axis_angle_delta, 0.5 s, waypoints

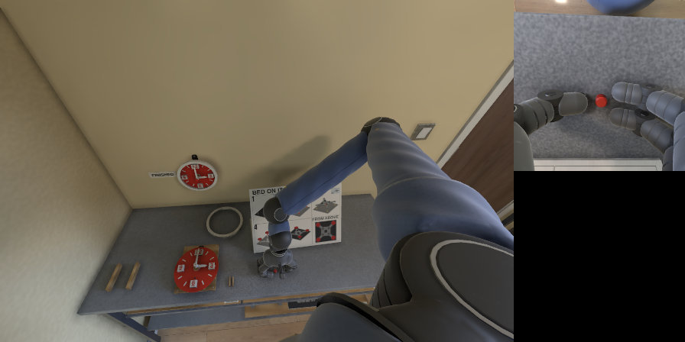R 391 -287 2, 0 -1 -100, 44 90 -1, 24, tips 0 -24 159, 15 22 160, -15 22 160. Base. Camera 130 -50 838, 67 -38 -63, -49 -87 0

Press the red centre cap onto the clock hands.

position: 0.0 -0.1 -0.2; rotation: 0.45 -0.87 -0.21 0.1; gripper: 1.5; thumb: 0.0 0.5 0.1; index: 0.0 -0.4 0.0; middle: 0.0 -0.4 0.1
